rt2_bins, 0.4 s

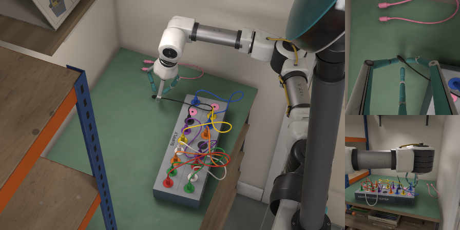R 622 -492 48, 22 -7 -97, -94 26 -23, 26, tips 0 -19 199, 17 9 199, -17 10 199. Base. Camera 99 602 1486, 24 -56 -79, -92 -39 -1

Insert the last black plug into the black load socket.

0 133 127 103 128 127 131 216 128 128 128 128 128 128 128 128 128 128 128 128
